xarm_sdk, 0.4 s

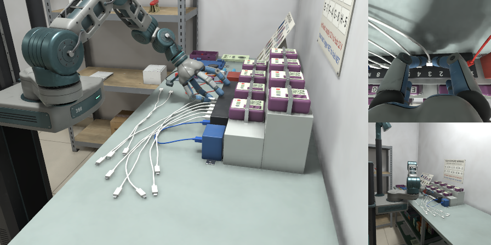R 527 284 853, 69 -3 -72, 54 68 49, 82, tips 0 -21 157, 20 0 156, 0 80 158, -87 0 158. Base. Camera 743 -795 1276, -26 86 -44, 96 28 -1
arm.set_servo_cartesian([527.1, 284.4, 852.7, 145.9, 29.0, 123.2])
arm.set_gripper_position(432)
arm.move_thumb(0.0, -20.8, 156.8)
arm.move_index(19.7, 0.0, 156.5)
arm.move_middle(0.0, 79.8, 158.3)
arm.move_ring(-86.9, 0.0, 157.5)
base.move(0.0, 0.0, 0.0)

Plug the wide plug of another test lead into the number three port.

arm.set_servo_cartesian([530.9, 285.2, 852.3, 145.8, 29.0, 123.3])
arm.set_gripper_position(351)
arm.move_thumb(0.0, -7.9, 150.7)
arm.move_index(-0.5, 0.0, 145.3)
arm.move_middle(0.0, 79.9, 158.2)
arm.move_ring(-86.7, 0.0, 158.0)
base.move(0.1, 0.0, 0.0)
